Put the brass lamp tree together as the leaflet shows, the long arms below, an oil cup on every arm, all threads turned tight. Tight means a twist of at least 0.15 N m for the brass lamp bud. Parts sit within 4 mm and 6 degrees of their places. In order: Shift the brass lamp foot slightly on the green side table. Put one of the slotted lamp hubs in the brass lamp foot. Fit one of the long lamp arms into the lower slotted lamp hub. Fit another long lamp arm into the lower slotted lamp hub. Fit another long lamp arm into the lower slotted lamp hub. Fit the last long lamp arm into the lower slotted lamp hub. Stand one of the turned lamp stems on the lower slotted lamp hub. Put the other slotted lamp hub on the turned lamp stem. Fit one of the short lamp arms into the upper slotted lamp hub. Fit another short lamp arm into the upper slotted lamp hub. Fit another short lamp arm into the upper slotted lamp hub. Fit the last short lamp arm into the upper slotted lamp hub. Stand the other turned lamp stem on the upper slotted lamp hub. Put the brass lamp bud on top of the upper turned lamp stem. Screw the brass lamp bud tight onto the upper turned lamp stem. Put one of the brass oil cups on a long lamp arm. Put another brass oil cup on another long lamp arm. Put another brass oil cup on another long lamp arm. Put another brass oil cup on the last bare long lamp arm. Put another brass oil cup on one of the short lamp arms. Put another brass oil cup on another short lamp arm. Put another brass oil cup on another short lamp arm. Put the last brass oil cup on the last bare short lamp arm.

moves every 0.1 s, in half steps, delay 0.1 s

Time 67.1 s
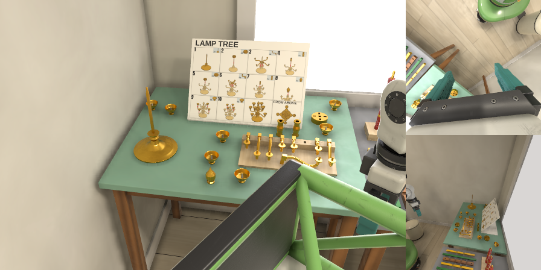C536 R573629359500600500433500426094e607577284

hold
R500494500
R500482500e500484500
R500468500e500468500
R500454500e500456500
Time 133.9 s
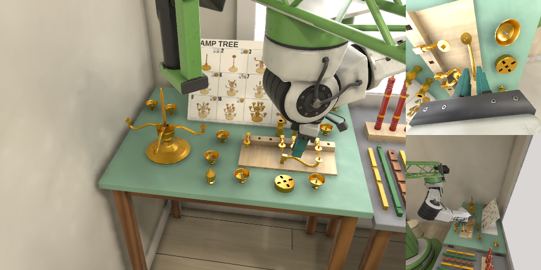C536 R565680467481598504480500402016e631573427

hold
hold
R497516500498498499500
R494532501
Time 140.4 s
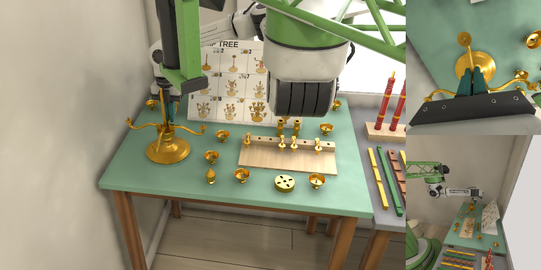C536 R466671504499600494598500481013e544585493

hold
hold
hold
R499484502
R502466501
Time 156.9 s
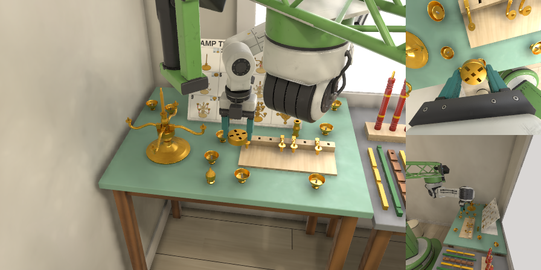C536 R517657462500600500597500474057e591565477

R396420541500524500500
R399418541502528501500
R398420540502530501500
R396422541502530501500e417486519
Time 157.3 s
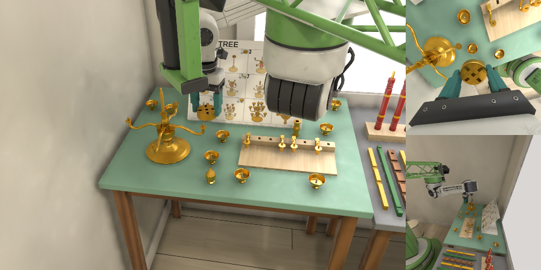C536 R496640471501600500591499458057e573558483

R395426543500530500500e413504521
R392434543499526502500
R394454545502522501500
R404476542502516501500
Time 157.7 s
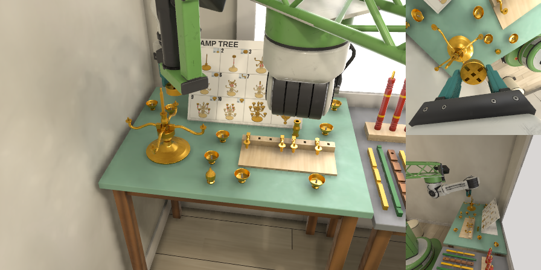C536 R474625480501600499580499440057e555556487

R433508528502510501500
R468530514500506500500
R492526504
R499510502
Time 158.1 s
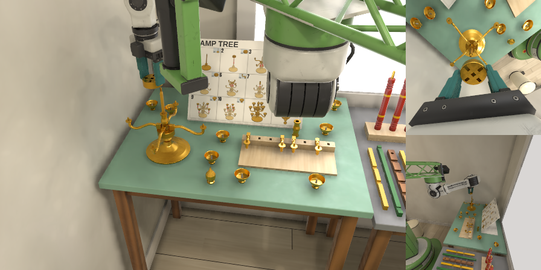C536 R459626487501600499574499433057e541557489

R502500501502500501500
hold
hold
R510496510
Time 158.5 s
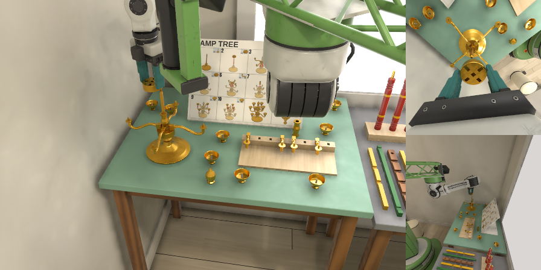C536 R459627487500600500574500433057e541558489

R520498520
R524504525
R521510522
R512514514
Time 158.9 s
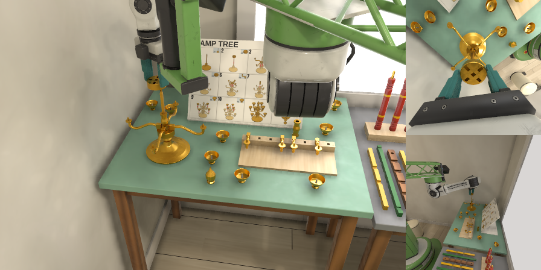C536 R462628490500600500574500433057e544559489

R507516505
R501518498
R501518498
R500518500
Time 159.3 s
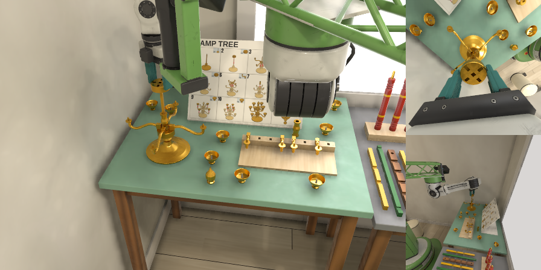C536 R464632492500600500574500433057e546561489

R500518500
R500524500
R500534500
R500550500
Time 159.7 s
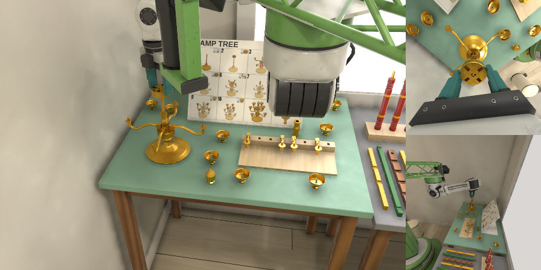C536 R464637492500600500574500433057e545563490

R500560500
R501558498
R501550498
R501534498
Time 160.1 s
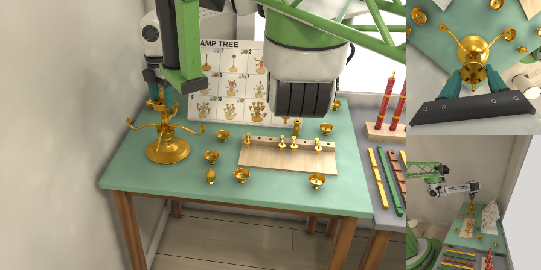C536 R464648492500600500574500433057e544570491

R500520500
R500506500
hold
hold
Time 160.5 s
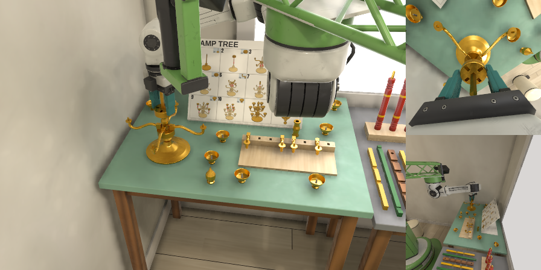C536 R464653492500600500574500433057e543572492

R502500501
R502498501500500500512
hold
hold
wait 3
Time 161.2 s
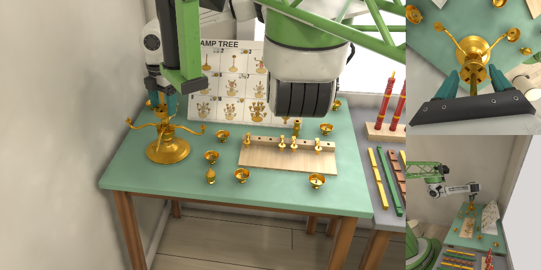C536 R464653492500600500574500433069e543572492

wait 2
R500482497
R500462500500498500500
R507446510500486500500
R520444524500470500489
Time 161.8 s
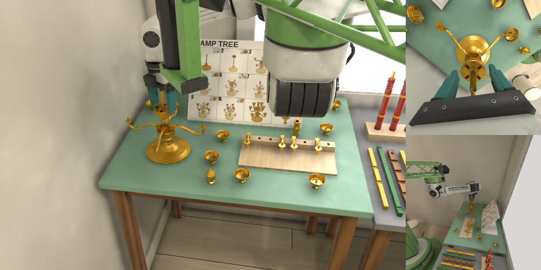C536 R464650492500600500574500433069e544570491

R541466542499448502500
R560494558499428502480
R567516558498416499500
R563522550500410500473
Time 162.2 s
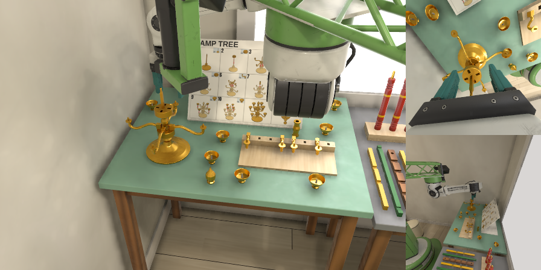C536 R472643500500600499593500462069e552568491

R556526538500406500500
R554526531500406500480
R550526523498406499500
R550524519498408499493
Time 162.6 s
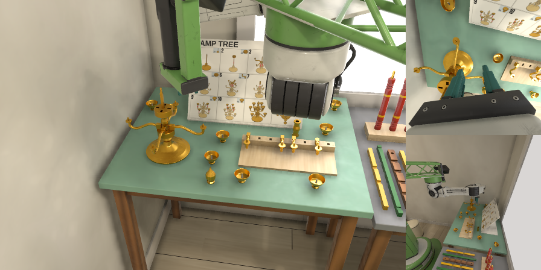C536 R484648508500600499596500527037e562574490

R548522515500408500500
R547522509500406500494
R547522507498406499500
R546522504500406497497
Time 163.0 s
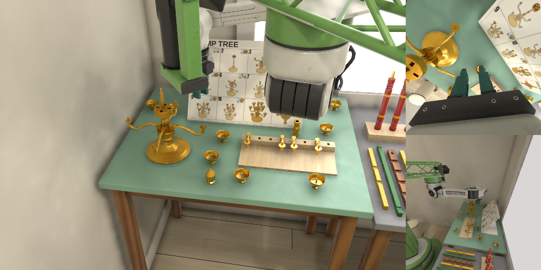C536 R494653512501600499559500581024e570577488

R549522501501408498500
R550522496500408500500
R551522490498408499500
R553522484500406497500
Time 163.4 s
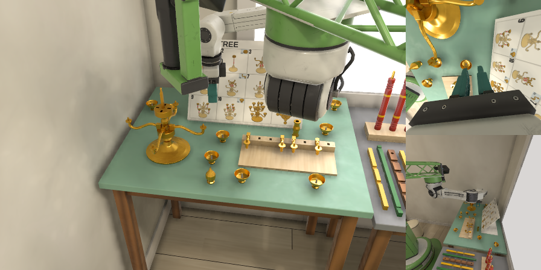C536 R504658512502600500496500600021e578580485

R556522476501406498500
R561524470500408500500
R566528459500408500500
R569534451501410498500e568510457
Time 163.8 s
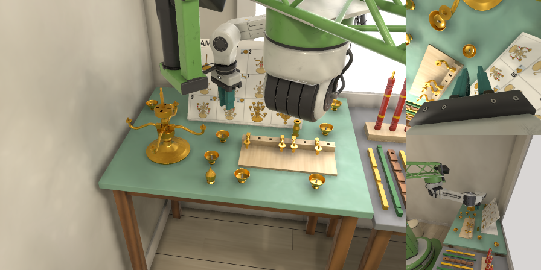C536 R516663507502600502435500576021e589581480

R566544449501422498500e559518459
R555550454498436499500e550522465
R537550470498456499500
R517544487500474500500
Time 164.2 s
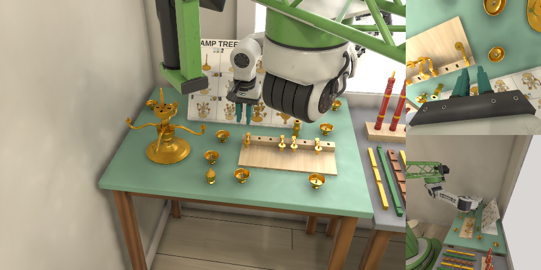C536 R529672497501600504404500529021e602584471

R503528495500488500500
hold
hold
R500516500500502500500
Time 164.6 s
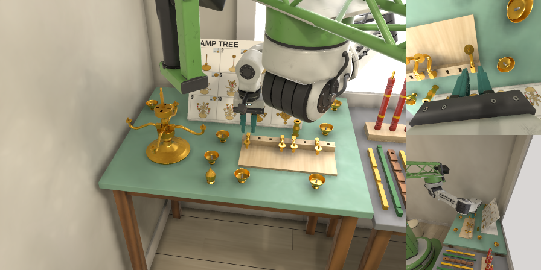C536 R531678496500600504401500517021e603587470

R503532500500504500500
R503538500
R502530501
R499516502
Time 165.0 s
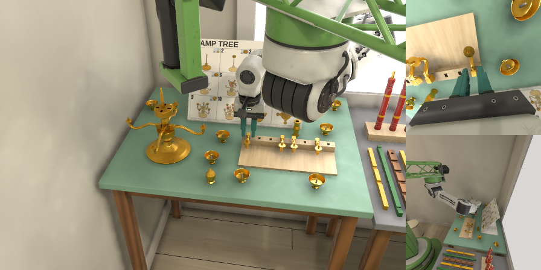C536 R531683496501600504402500519021e603590471

R500506500
hold
R501500498500500500479
hold
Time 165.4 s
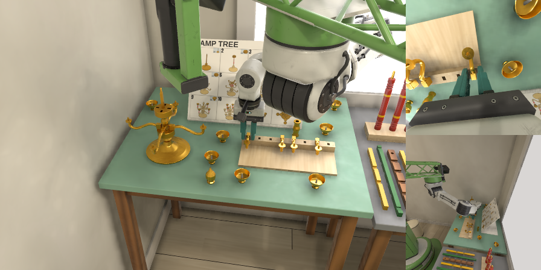C536 R531685496501600504402500519021e602591471

hold
hold
hold
hold
hold
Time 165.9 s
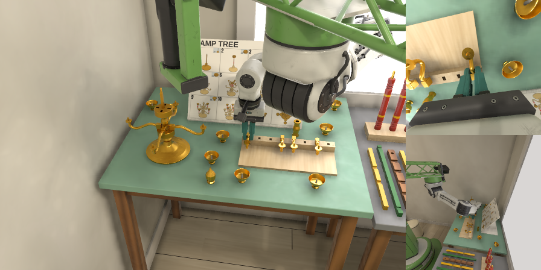C536 R531685496501600504402500519011e602591471

hold
R500486500
R498470499
R497456498
R491448496
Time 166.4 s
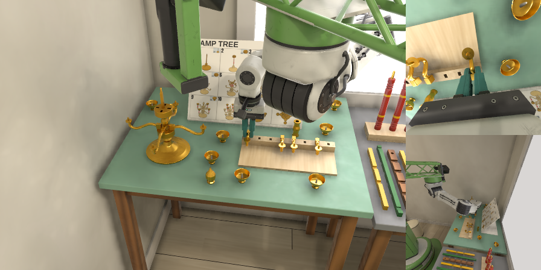C536 R531681496501600504402500519011e603590471

R469434495
R440424491
R412422489498500499500
R394426486
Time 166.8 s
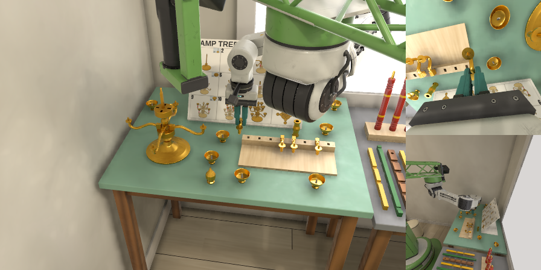C536 R523668494501600504402500519011e600582473

R386428484497500500500
R384430480e406478546
R386430477496500502500
R385432472
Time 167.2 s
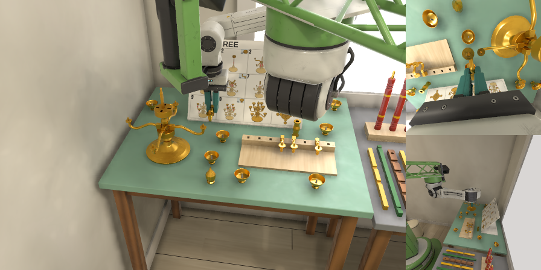C536 R499653491501600502402500519011e581575484

R385436469
R381446467499500502500
R385462472
R395482481497500500500
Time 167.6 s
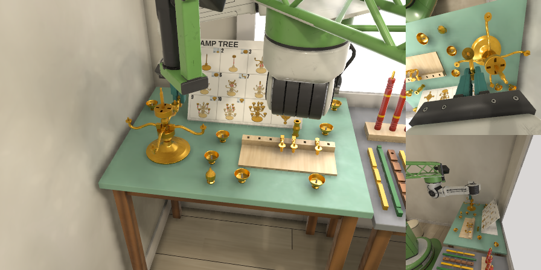C536 R475641485500600501402500519011e559570490

R430506501
R468524517
R494522515
hold
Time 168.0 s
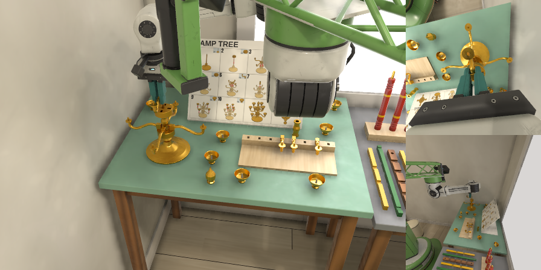C536 R463642486500600500402500519011e544572492

hold
R502498501
hold
R500504500
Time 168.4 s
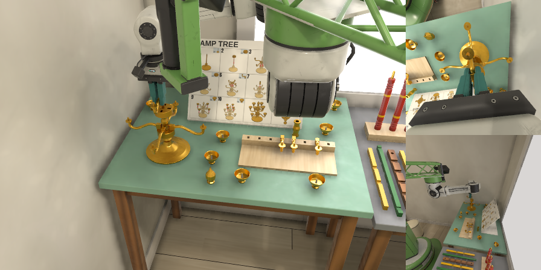C536 R462643486500600500402500519011e544573492

R500514500
R500522500502498501500
R502524501
R502524501
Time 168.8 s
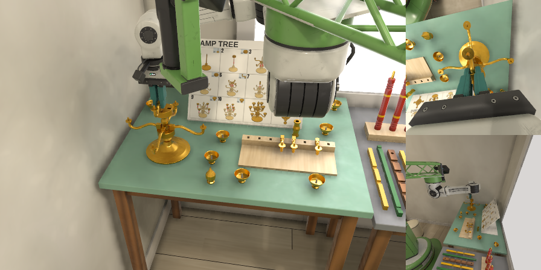C536 R462646486500600500402500518011e544574492

R500524500
R500518500
R500508500500500500500
hold
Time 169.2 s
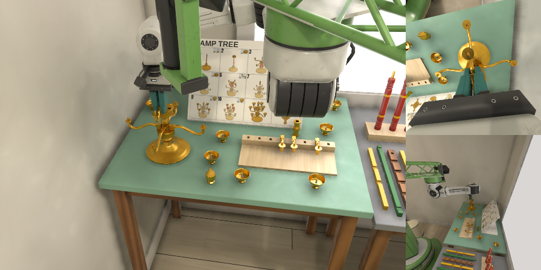C536 R463650486500600500402499518011e544577492

hold
R502500501
R502500501500500500510
R502498501500500500508
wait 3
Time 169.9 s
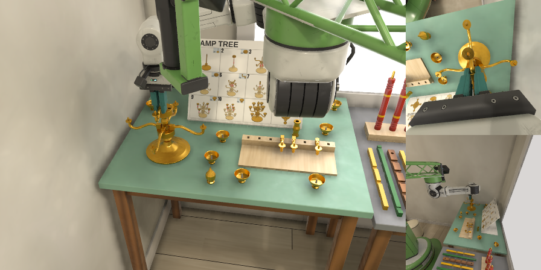C536 R463650486499600500402499518012e544577492

hold
hold
hold
R498482499
R502464497
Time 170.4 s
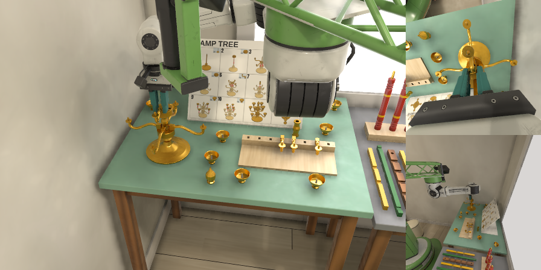C536 R463650486500600500402500518019e544576492

R517444490
R537440480
R575460468
R608492459500500500503
